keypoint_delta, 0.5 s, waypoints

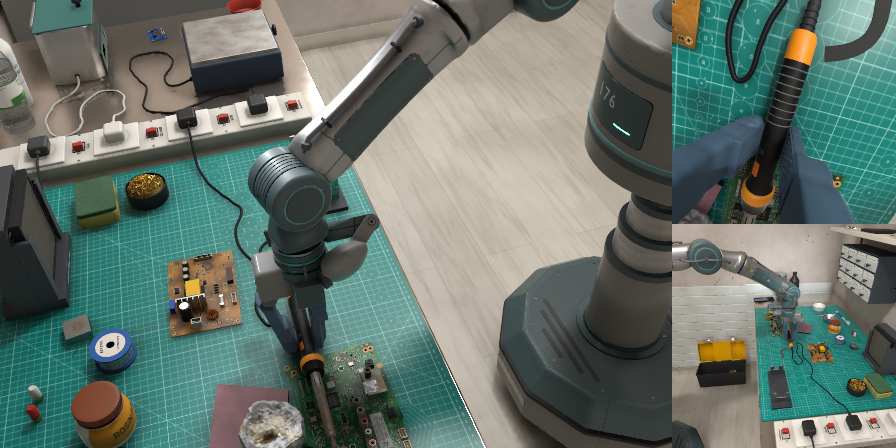R -75 734 576, 3 100 -6, 97 -1 23, 21. Camera 751, -4 68 73, 100 6 0

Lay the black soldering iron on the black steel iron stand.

R484354521521500504481500495
